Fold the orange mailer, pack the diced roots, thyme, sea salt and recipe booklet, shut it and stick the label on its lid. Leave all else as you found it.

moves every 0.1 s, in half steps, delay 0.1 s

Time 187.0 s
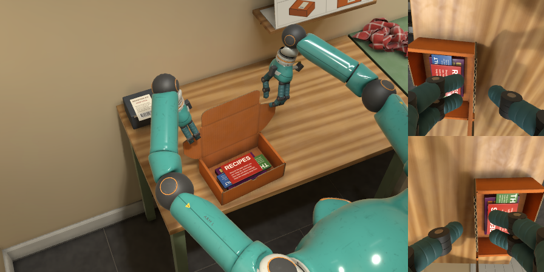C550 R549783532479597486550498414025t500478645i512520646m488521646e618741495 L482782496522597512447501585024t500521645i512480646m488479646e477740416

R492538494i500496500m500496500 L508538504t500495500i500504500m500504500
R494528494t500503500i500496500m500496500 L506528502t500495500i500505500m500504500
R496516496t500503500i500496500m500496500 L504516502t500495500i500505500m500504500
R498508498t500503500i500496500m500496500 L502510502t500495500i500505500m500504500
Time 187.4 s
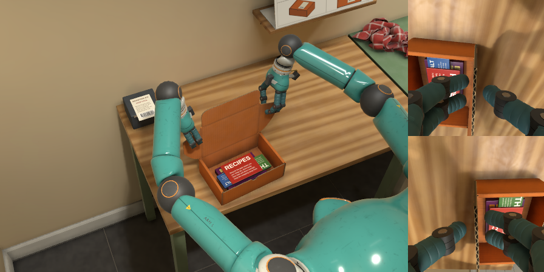C550 R547790531479597486550498414018t500482645i512516646m488517646e618745495 L484789497523597512447502585014t500515645i512485647m488483646e478745416

R500504500t500503500i500496500m500496500 Lt500495500i500505500m500504500
R500502500500502500500t500503500i500496500m500496500 L500502500500498500500t500495500i500505500m500504500
R502500498500510500500t500503500i500496500m500496500 L502500498500490500500t500495500i500505500m500504500
R504500494500522500500t500503500i500496500m500496500 L504500494502480500500t500495500i500505500m500504500
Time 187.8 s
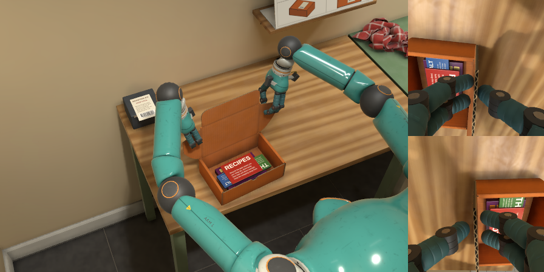C550 R547791531478597486549498413010t500485645i512512646m488512646e618746495 L484790497523597512446502584003t500509645i512490647m488488646e478746416

R507500484502544502500t500503500i500496500m500496500e552508510 L509500486504464502500t500500499i500501500m500504500
R511500474506564504500t500503500i500496500m500495500 L515502481506448504500t500501499m500504500
R511500470504574504500t500503500i500496500m500495500 L521502479506434502500t500494497i500505498m500503499
R507502470502580504500t500499500i500501500m500499500 L525502481506424500500t500483493i500512495m500509496
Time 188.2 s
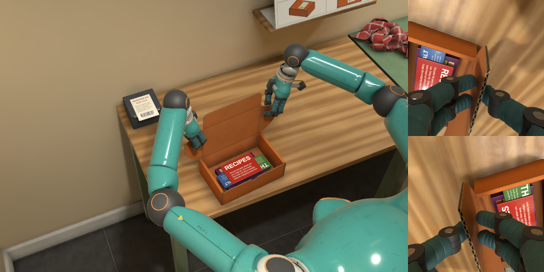C550 R548791527474597498515502401003t500487645i512508646m488508647e628748496 L486790494515596522423498564002t500511646i512492647m488490647e472749410

R501504468502580506500t500509496i500495498m500494497 L527504485506420500500t500474487i500517491m500516492
R497504468502580508500t500519490i500489494m500487493 L531504487508422500500t500474486i500516492m500518491e489506482
R493504468502580510500t500527486i500484492m500482491 L534504491510422498500i500515492m500519491
R489504468502580512500 L536504495512420498500t500476486m500517491
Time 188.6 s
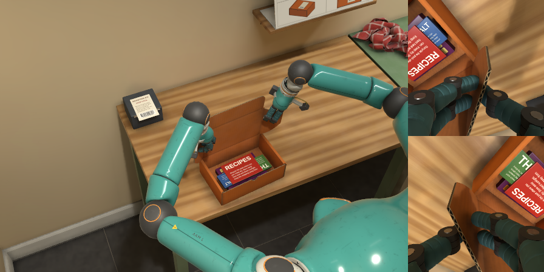C550 R549792522474595517457504410000t500488645i512501643m488507646e636750496 L491791490499595532401495511000t500508645i512496645m488491646e468752403

R485504469502578512500t500522488 L534506499512422496500m500516492
R483504473502574512500 L532506501514426495500
R485506475505566514500m500486493 L530508503516434497500
R487508477509556516500i500488494 L528510501518444499500
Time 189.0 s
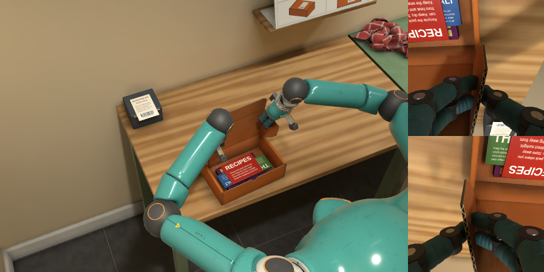C550 R547792516480592534415501447000t500489644i512502644m488505645e632753496 L496791489482592535410499456000t500508645i512495646m488492646e470754405

R499516470519536521500 L525518487526464507500
R508526464531518525500 L527528475537482516500
R516538461541504526500 L525538467543496522500
R518544463547498526500m500488494 L523544467545504526500
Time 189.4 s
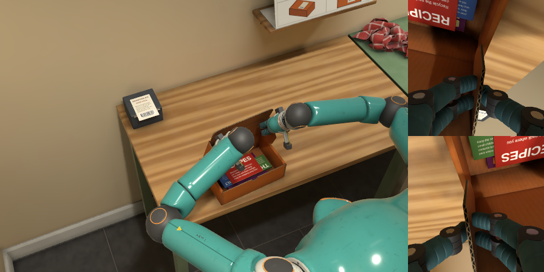C550 R548796510476580555406493468000t500489644i512502644m488504645e633758495 L501795485466580549423506436000t500508645i512495646m488493645e470760405

R517544471543492520500 L519542471539508528500i500517491m500513494
R513538479537490512500 L513536479531510527500
R506524490522494507500 L508522490519508517500
R500512498508498502500
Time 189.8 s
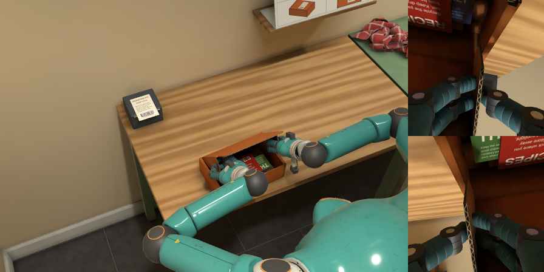C550 R551802504463557573409491460000t500489644i512502644m488504645e640768493 L504802479457557570419508443000t500508645i512495646m488493645e468770396

hold
hold
Ri500487492m500489494 L498500506498508502500t500487494i500509496m500507497
L496500508496512504500t500501500i500501500m500501500
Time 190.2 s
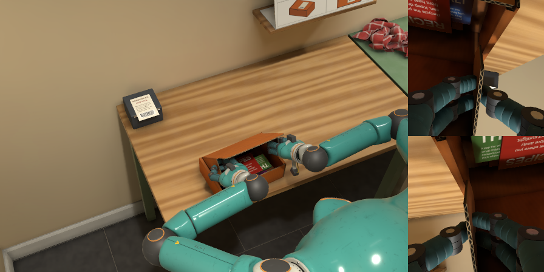C550 R551803504462556574409491460000t500489644i512502644m488504645e641769492 L504802479457556571418508444000t500508645i512495646m488493645e468771395

L494498504498510504500t500502500i500499500m500498500
L496498500t500502500i500497500m500497500
L500494494t500502499i500496500m500496500
L503488486t500506499i500490500m500491500
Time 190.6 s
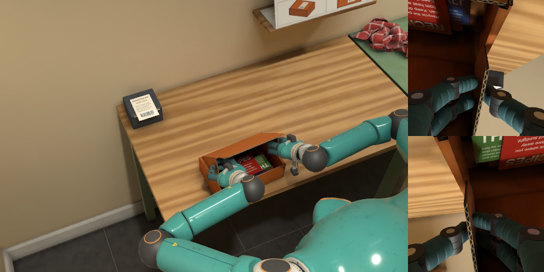C550 R551803504462556574409491460000t500489644i512503643m488505645e641769492 L503802479460556573415507448003t500512646i512493646m488491646e466769393

L507482476t500515499i500484501m500485501
L511478468498502502500t500513500m500488501
L511476466498514500500t500508500
L509476468502526496500i500496500e466464447
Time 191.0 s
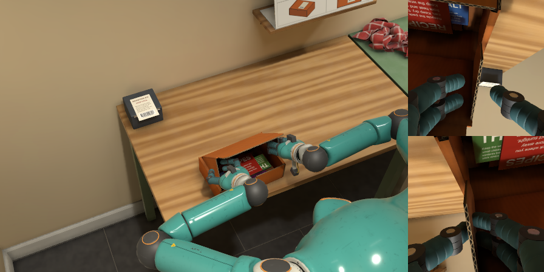C550 R551803504462556574409491460000t500489644i512503643m488505645e641769492 L505798474461556573413506450029t500525646i512479647m488478646e465768392

L495480474507524478500
L479484479512514453500m500499500
L467484479511510433500e466472363
L463478476509510420500e480482351
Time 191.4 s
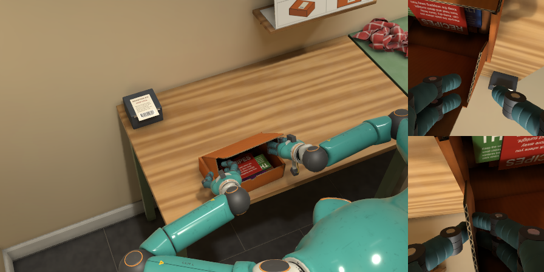C550 R551803504462556574409491460000t500489644i512503643m488505645e641769492 L504794468486557581411529464032t500525646i512476647m488476647e457761375

L467472477504506416500e491476376
L473468481500500412500
Rt500521489i500485492m500489495 L492458490492486410500
R498502502 L510446496482470407500
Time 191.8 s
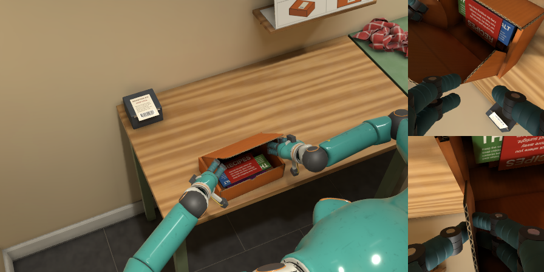C550 R551803504462556574409491460000t500489644i512503643m488505645e641769492 L499789464519555581438571467032t500526646i512476647m488476647e453755350

L526444497472464405500
L532444499466462405500
L548450510467466425500
L571458529472472453500
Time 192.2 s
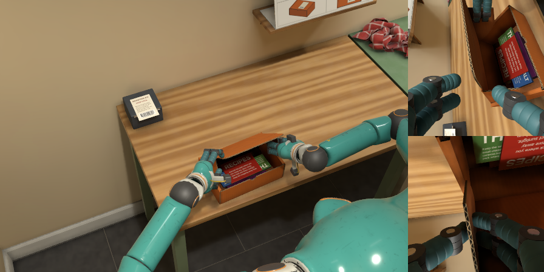C550 R551803504462556574409492460000t500489644i512502643m488505645e641769492 L504775463537550578514580442032t500526646i512476647m488476647e453751349

L586466542479476479500
L582476547484482499500e511508630
L557484534490488504500
L525494515
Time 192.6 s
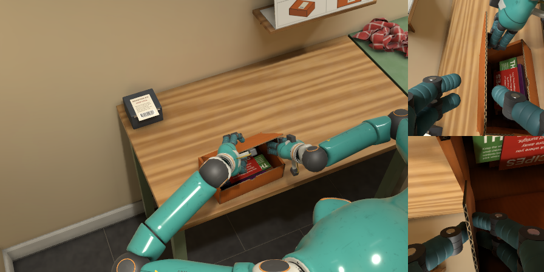C550 R551803504462556574409492460000t500490644i512502643m488505645e641769492 L522768472531557576534568435032t500525646i512476647m488476647e454755371

L504500502
hold
L500500500t500499500i500501500m500501500
L506516504504502504500t500495500i500505500m500505500
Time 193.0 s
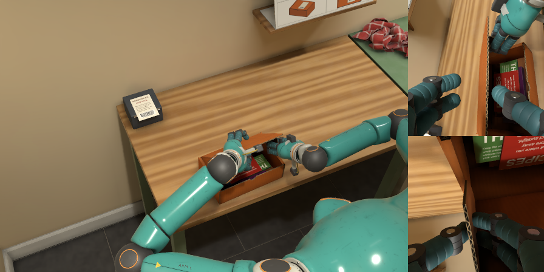C550 R551803504462556574409492460000t500490644i512503643m488505645e641769492 L523768472530558576534568435032t500525646i512476647m488476647e456754376

L514542509512504507500
L519550519512502505500t500495500i500505500m500505500
L515538529t500495500i500505500m500505500
L511524532t500495500i500505500m500505500
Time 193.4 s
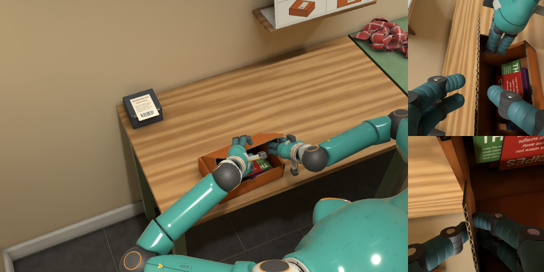C550 R551803504463556574409492460000t500490644i512502643m488505645e641769492 L526776475529554579531573439022t500520645i512481647m488481647e457761377

L509516526t500495500i500505500m500505500
L505512518t500495500i500505500m500505500
L502506510t500495500i500505500m500505500
L500502504t500495500i500506500m500505500
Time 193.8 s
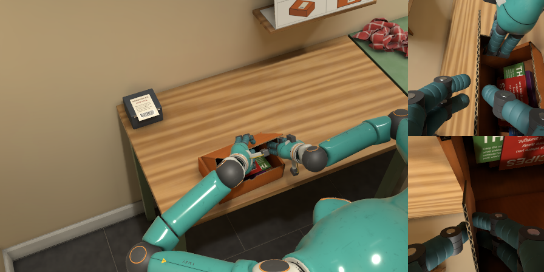C550 R551803504462556574409492460000t500490644i512502643m488506645e641769492 L528779480529554579531573439011t500514645i512487647m488487647e460765382

Lt500495500i500506500m500505500
Lt500495500i500506500m500505500
Lt500500499i500505500m500505500
Rt500520490m500489496 Lt500498499i500502499m500501499
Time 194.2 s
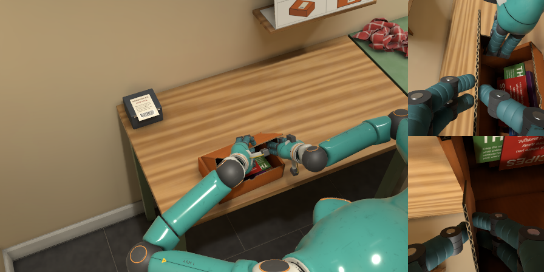C550 R551803504462556574409492460000t500490644i512502643m488506645e641769492 L528779480529554579531573439001t500510646i512492647m488492647e460765383

R500504500502500498500t500510496i500493497m500495498 Lt500494497i500505497m500503498
R502502500502502496500t500499500i500500501m500500499 Lt500490496i500506496m500504497
R502502500502504496500t500498500i500501500m500501500 Lt500489496i500507497m500505498
R504502502t500497500i500502500m500503500 Li500507497
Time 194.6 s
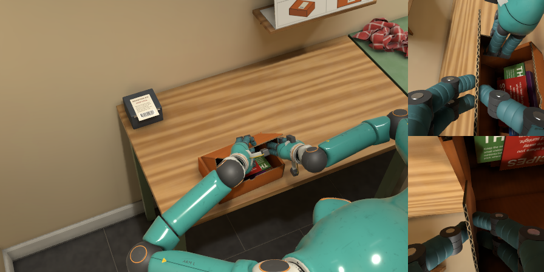C550 R551803504464556575408493460000t500488645i512504644m488507646e640769492 L528779481529554579531573439000t500509645i512493647m488493646e460765383

R510498498t500497499i500503499m500504500 Lt500491496i500508497
R514492491t500491500i500512500m500512500e506488504
R515484483t500489501i500519501m500517500
R519478475i500519501
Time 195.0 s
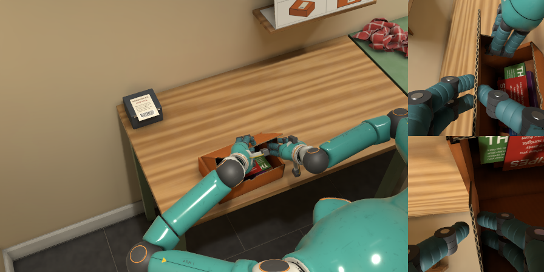C550 R553802503465556575408494461013t500482644i512511644m488514646e640768492 L528779481529554579531573439000t500508645i512492647m488493646e460765383

R521476469500490500500i500511502m500508501
R519476471500476500500i500503501m500501500
R536478493490466502500i500499501
R559482522476466505500m500499500
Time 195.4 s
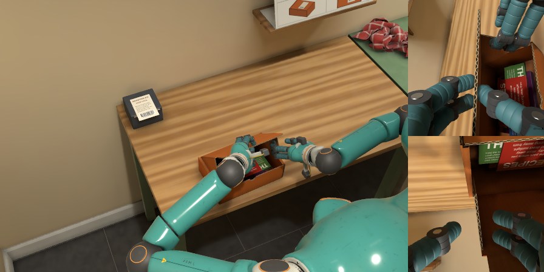C550 R557797497456556570413493451032t500476645i512525646m488525646e645765493 L528779481529554579531573439000t500508645i512492647m488493646e460765383

R566482539460474510500
R554484544447486514500
R536484551435500515500
R510486554424524511500
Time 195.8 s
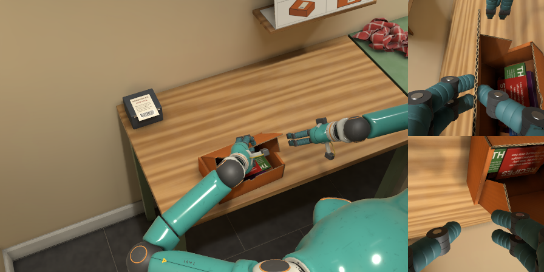C550 R570794504442570542422470445031t500475645i512524647m488524646e675748487 L528779481529554579531573439000t500508645i512492647m488493646e460765383

R486488557414544506500e469478517
R476492555410554498500e439496531
R476494553409558490500e423508533
R476496549415560482500e407510534
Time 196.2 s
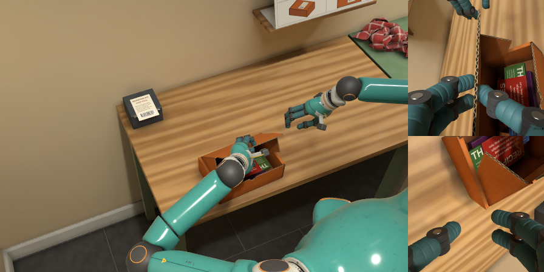C550 R568792515449585512414448500031t500475645i512524647m488524646e672741489 L528779480529554579531573439000t500508645i512492647m488493646e460765383

R474498547421564475500
R460506542431574475500
R443512534443586474500
R429522529455600476500
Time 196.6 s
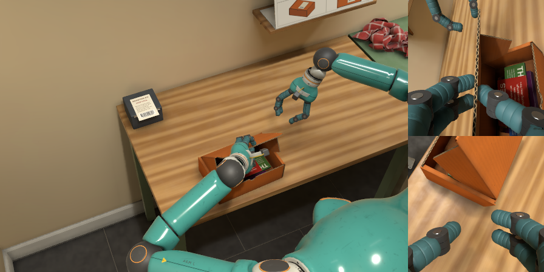C550 R561793524461591485427479565031t500475645i512524647m488524646e651744496 L528779481529554579531573439000t500508645i512492647m488493646e460765383

R419526523463608478500e410498502
R413530518465610481500e412498496 Li500509496
R408528512465610485500e413502490
R400530490460610494500e421514487
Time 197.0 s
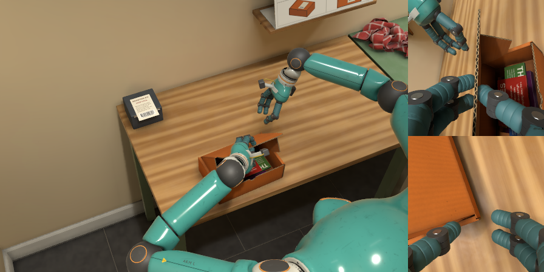C550 R543798529463592487496512599031t500475645i512524647m488524646e630744497 L528779481529554579531573439000t500508645i512492647m488493646e460765383

R393532468456606502500e437522485
R390536457454602506500
R392540452454592508500
R412548458468562507500
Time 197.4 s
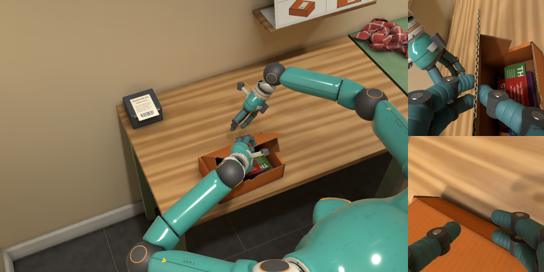C550 R520805523453588490563541566031t500475645i512524647m488524646e614748493 L528779481529554579531573439000t500508645i512493647m488493646e460765383

R437552467486530505500
R465540473496510502500
R487522481
R498510490
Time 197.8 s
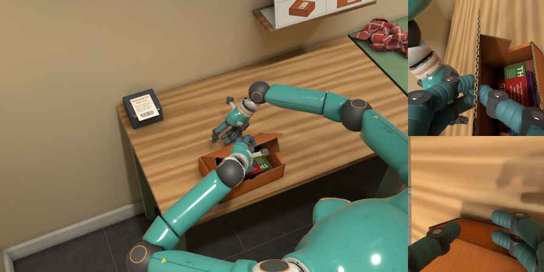C550 R508814516448585491573549547031t500475645i512524647m488524646e604755489 L528779481529554579531573439000t500508645i512493647m488493646e460765383

hold
hold
hold
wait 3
R502498500
